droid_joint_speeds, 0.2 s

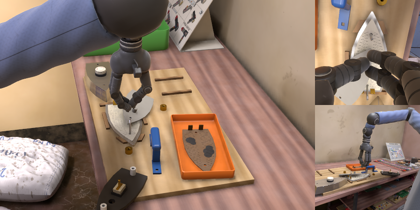R joints 128 37 -115 127 -69 23 7, 601 -135 113, 0 4 -100, -99 15 1, 0, tips 0 -8 175, 15 8 177, -15 6 177. Torso joints 548. Base. Camera 221 -1218 830, 33 78 -53, 93 -38 3

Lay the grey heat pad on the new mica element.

[-0.14, -0.11, 0.00, -0.28, -0.03, 0.25, 0.25, 0.88, 0.000, -0.072, 0.004, 0.000, 0.063, 0.003, 0.000, 0.071, 0.001, 0.000, 0.000, 0.000, 0.00]
